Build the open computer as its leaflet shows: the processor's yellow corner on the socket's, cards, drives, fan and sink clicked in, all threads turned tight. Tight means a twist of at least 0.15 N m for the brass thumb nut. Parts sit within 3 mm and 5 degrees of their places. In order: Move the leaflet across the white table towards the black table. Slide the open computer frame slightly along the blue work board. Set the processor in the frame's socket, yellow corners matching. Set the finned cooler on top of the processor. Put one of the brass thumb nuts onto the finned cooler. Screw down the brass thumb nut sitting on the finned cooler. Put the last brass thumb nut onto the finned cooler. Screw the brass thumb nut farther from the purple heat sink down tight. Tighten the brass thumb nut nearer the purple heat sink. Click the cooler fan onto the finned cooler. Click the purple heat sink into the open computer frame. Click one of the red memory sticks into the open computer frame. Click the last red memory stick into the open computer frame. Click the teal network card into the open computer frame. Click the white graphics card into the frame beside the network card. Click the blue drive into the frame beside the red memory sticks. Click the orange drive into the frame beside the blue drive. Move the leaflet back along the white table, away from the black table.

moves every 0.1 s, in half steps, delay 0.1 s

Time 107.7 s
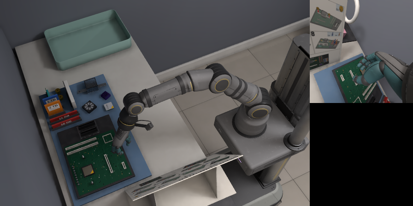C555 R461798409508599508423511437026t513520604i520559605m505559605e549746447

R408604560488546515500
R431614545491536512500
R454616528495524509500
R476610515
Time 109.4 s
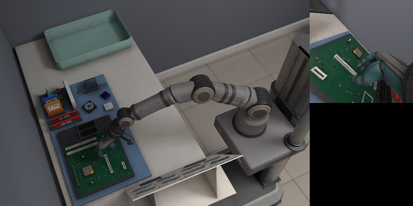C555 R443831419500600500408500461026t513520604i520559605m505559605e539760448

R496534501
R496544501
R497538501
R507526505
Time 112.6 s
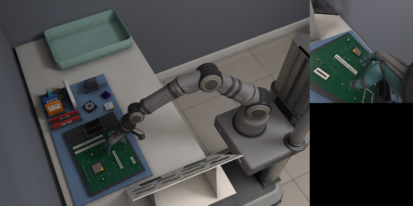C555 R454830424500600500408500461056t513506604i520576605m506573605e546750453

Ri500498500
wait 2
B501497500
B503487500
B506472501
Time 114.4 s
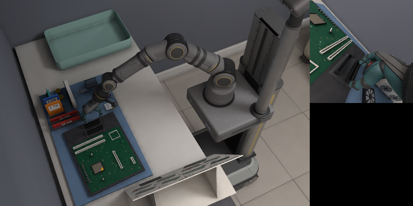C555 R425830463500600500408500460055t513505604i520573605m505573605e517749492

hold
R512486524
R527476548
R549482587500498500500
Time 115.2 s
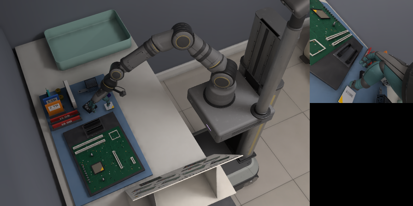C555 R436829480500600500409500459055t513505604i520573605m505573605e526743506

R524538539
R511526517
hold
hold
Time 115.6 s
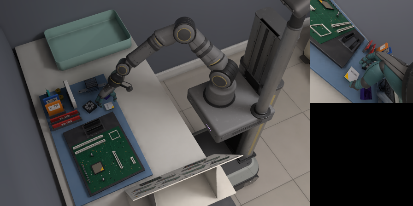C555 R440834487500600500409500459055t513505604i520573605m505573605e526743510

hold
hold
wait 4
R499516502
R499532502
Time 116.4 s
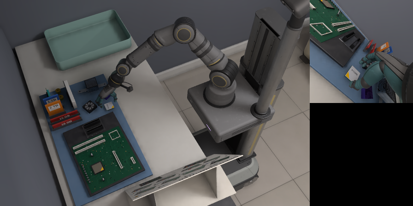C555 R440835487500600500409500459055t513505604i520573605m505573605e526744510

R499538502
R500532500
hold
R500508500
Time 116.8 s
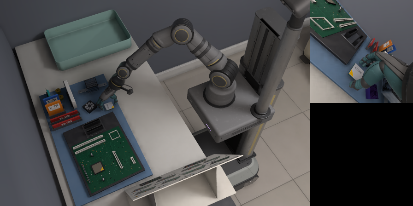C555 R440840487500600500409500459055t513505604i520573605m505573605e524746511

hold
hold
Rt500503500i500497500m500497500
Rt500505500i500495500m500495500
Rt500505500i500495500m500495500
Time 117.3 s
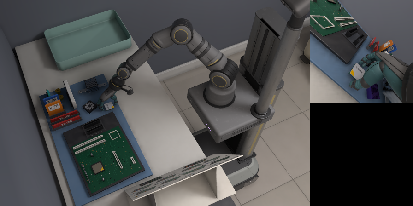C555 R440841488500600500409500459051t513507604i520571605m505571606e524747511

Rt500505500i500495500m500495500
Rt500505500i500495500m500495500
Rt500504500i500495500m500494500
Rt500504500i500495500m500494500
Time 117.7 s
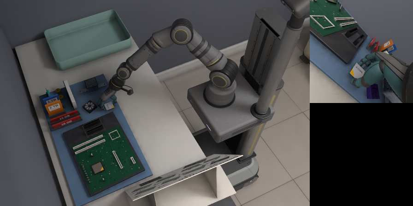C555 R440841488500600500409500459039t513513604i520565605m505564606e524747511

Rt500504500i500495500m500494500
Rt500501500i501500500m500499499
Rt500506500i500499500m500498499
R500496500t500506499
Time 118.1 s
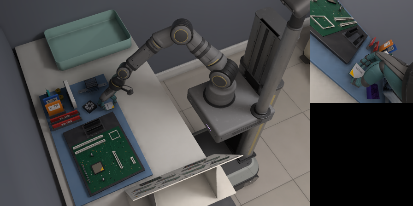C555 R440841488500600500409500459037t513513605i520563605m505563605e524747511

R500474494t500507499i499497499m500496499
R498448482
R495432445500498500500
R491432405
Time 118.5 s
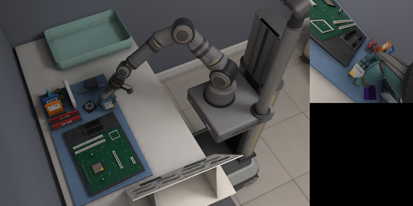C555 R440835485500600500409500459031t513517604i519561605m505560605e526743509

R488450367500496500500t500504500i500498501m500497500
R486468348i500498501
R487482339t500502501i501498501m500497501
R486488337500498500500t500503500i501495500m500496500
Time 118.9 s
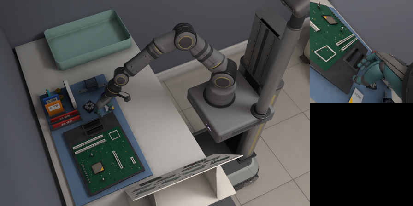C555 R438828463500600500409500458025t513521604i520559606m505557605e525741494

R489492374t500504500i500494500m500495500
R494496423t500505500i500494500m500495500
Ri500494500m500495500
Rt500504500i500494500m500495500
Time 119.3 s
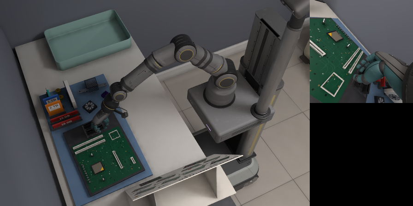C555 R436827447500600500410500457015t513525604i520553606m505552605e524743484

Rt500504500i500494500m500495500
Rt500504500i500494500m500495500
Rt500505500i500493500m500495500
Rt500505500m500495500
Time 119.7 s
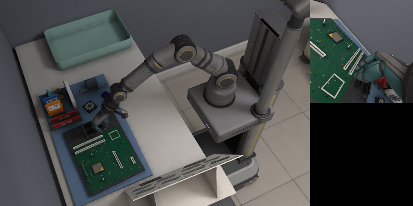C555 R437827446500600500410500457003t513530605i520545606m505545605e524743484

R501494509t500497500i500507499m500507500
R501482530t500490500i501514500m500514500
R506476564t499484500i501519500m500519500
R509486608500502500500t500482500i500520500m500519500
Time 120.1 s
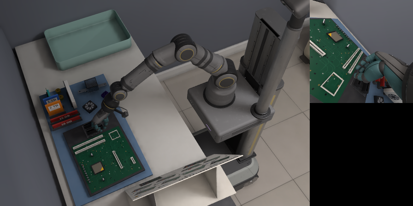C555 R437825450500600500410500457020t513523605i521555606m505556605e525741486

R512506639t500482500i499518500m500517500
R513522654500504500500
R513532648
R511538626
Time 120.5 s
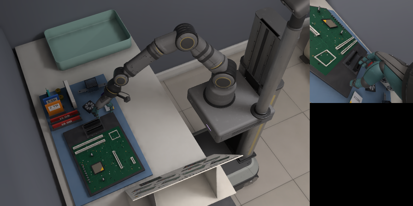C555 R439827473500600500409500458054t513506605i520573606m505572605e527740500

R509540595
R505538562
R503532533
R501520513
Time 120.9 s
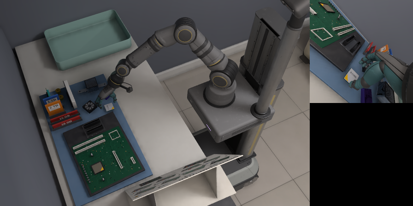C555 R440833485500600500409500458055t513505605i520573606m505573605e527742508

hold
hold
hold
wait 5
R500516500500504500500
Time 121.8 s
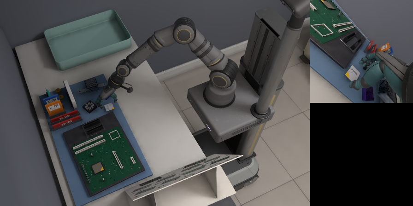C555 R440835486500600500409500459055t513505605i520573606m505573605e526743509

R501530498500506500500
R501536498
R499530497
R498518499
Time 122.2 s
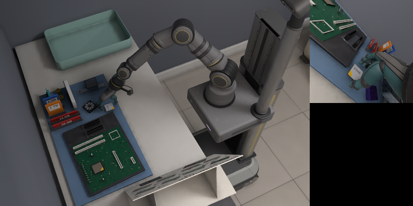C555 R440840486500600500408500461055t513505605i520573606m505573605e524745509

hold
hold
R500500500
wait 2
Rt500504500i500496500m500495500
hold
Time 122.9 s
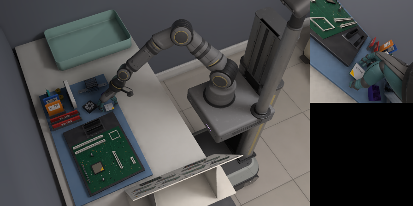C555 R440841486500600500408500461055t513505605i520573606m505573605e524746509

Rt500504500i500496500m500495500
Rt500504500i500495500m500495500
Rt500504500m500495500
Rt500504500i500495500m500495500
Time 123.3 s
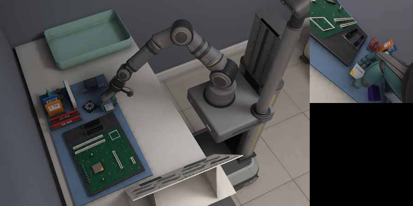C555 R440841486500600500408500461046t513509605i520568606m505567605e524746509

Rt500504500i500495500m500495500
Rt500504500i500494500m500495500
Rt500499500i500494500m500500499
Rt500503499i500499499m500498499
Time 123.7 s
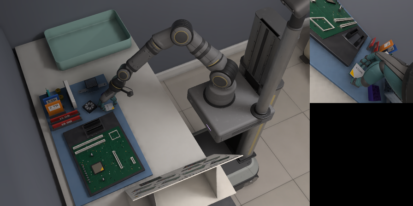C555 R440841486500600500408500461037t513512605i520562606m505562606e524746509

Rt500507499i500499499m500497499
Rt500508499
R500484496i499498500
R499454487i499497500
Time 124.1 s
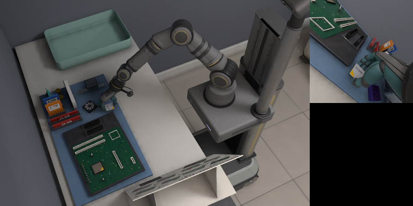C555 R440841486500600500408500461036t513513604i520562605m506562605e524746509

R495432456500498500500
R491426409
R488442365500496500500
R485462334500496500500
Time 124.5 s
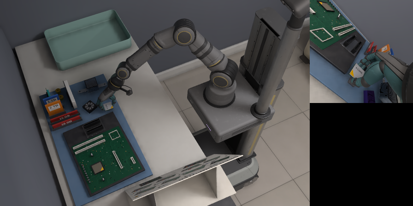C555 R439833480500600500408500460036t513513604i520562605m506562605e526742504

R485478324500496500500
R484486319500496500500
R485490317500494500500
R485492317
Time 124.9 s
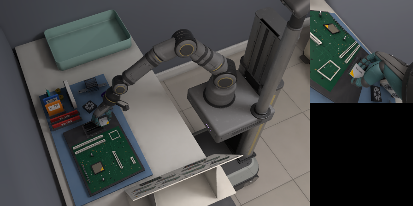C555 R437827453500600500409500459036t513513604i520562605m506562605e524742487

R484494319499494502500
R485498324
R488512344499496502500
R492532373499496502500
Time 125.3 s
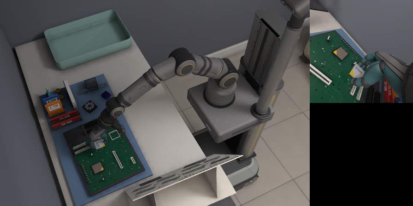C555 R435827424501600500410501456036t513513604i520562605m506562605e522750469

R494546412
R497548452
R497538480
hold
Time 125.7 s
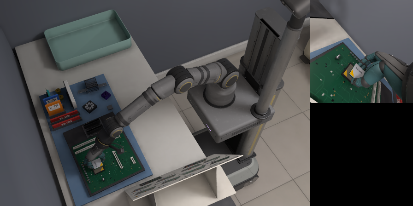C555 R434833407500600500411500454036t513513604i520562605m506562605e520761459

hold
hold
hold
hold
hold
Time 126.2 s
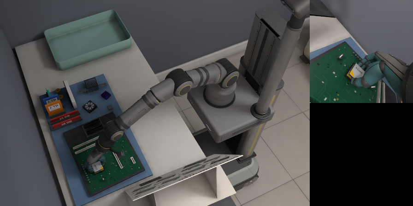C555 R433835406500600500411500454036t513513604i520562605m506562605e519763458

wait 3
R499502502
R499504502
R499508502497500501500
R499508502
hold
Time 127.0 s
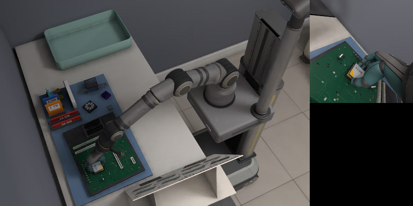C555 R433836406499600499411499454036t513513604i520562605m506562605e519763459

hold
hold
R499496502t501505500m499496499
R499490502
R499488502
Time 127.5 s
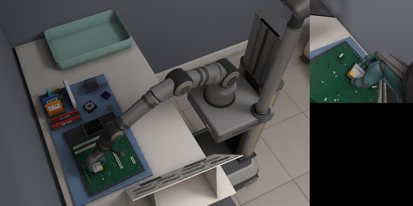C555 R433836406499600499411499454036t513513604i520562605m505561605e519763459

hold
hold
hold
hold
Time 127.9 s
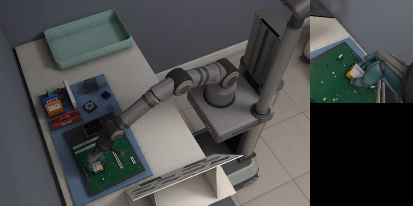C555 R433835406499600499411499454036t513513605i520561605m505561605e519762459

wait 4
R500500500501498498500
R500504500501496498500
R500508500
R500510500t499506499
hold
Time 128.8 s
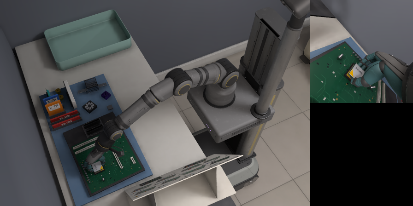C555 R433836406500600499412500453036t513513605i520561605m505561605e518763459

hold
hold
hold
hold
Rt500503500i500499500m500499500
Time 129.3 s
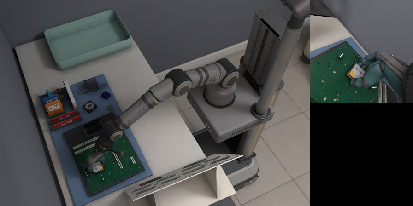C555 R433836406500600499412499453036t513513604i520561605m505561605e518764459

Rt501500500i500501500m500499500
Rt500499500m500501500
Rt500499500i500502500m500502500
Rt500498500i500503500m500503500
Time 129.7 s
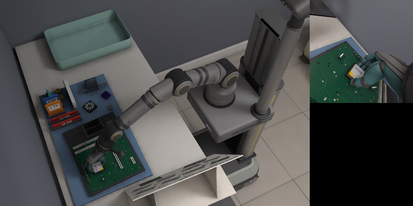C555 R433837406500600499412499453038t513511605i520562606m504561605e518764459

Rt500497500i500503500m500504500
Rt500495500i500507500m500510501
Rt500498500m501511501
Rm501506501
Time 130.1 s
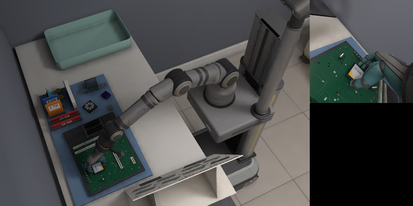C555 R433837406500600499412500453048t513508605i520568606m505568605e518764459

Rm501501500
Rm500499500
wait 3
R499492502
R499478502
R499468502
R499466502
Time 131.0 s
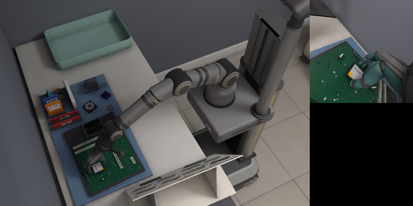C555 R433836406500600499412500453050t513508605i520570606m505571605e518763459

R500474500
hold
hold
hold
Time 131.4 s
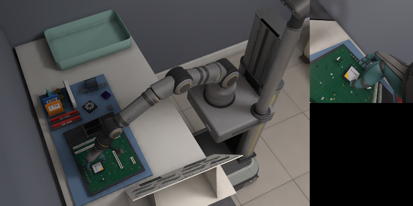C555 R433831406500600499412500453050t513508605i520570606m505571605e519761460

hold
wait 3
R497478520500508500500t500495500i500506500m500506500
R493460542498520499500t500489500i500512500m500511500
R484444582494542498500t500489500m500511500
